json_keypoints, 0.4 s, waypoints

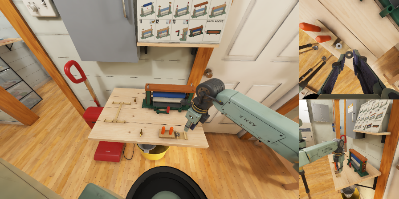R 567 -59 77, -1 3 -100, 86 -51 -2, 22. Base. Head 21 43. Camera 233 30 539, 68 26 -69, 36 -93 0
{"arm": {"points": [568.1, -62.4, 197.2, 549.2, -47.9, 77.7, 585.2, -69.1, 76.8]}, "base": [0.0, 0.0, 0.000], "head": [0.369, 0.758]}

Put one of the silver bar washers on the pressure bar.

{"arm": {"points": [675.9, -62.4, 314.5, 671.8, -40.3, 195.5, 695.8, -61.8, 195.0]}, "base": [0.0, -0.1, 0.000], "head": [0.367, 0.756]}
